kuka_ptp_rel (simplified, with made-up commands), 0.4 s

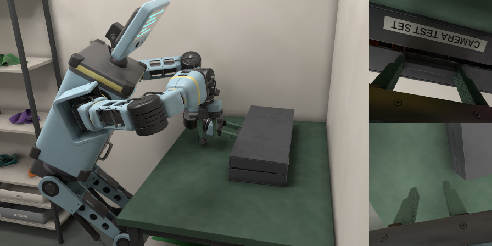R joints 138 46 -93 113 99 -92 -9, 481 -205 166, 8 -1 -100, 96 -25 8, 40. L joints 129 15 -126 111 0 -76 -57, 602 12 75, 95 -23 -23, 24 97 0, 80. Torso joints 345. Base. Camera 493 -1457 718, -7 92 -37, 100 6 -5

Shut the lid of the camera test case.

R: PTP_REL {A1 -0.06, A2 0.03, A3 -0.02, A4 0.09, A5 -0.04, A6 0.03, A7 0.05}
L: PTP_REL {A1 -1.18, A2 -0.16, A3 -0.39, A4 -0.75, A5 -1.07, A6 -0.02, A7 0.38}
L: GRIP(73.7)
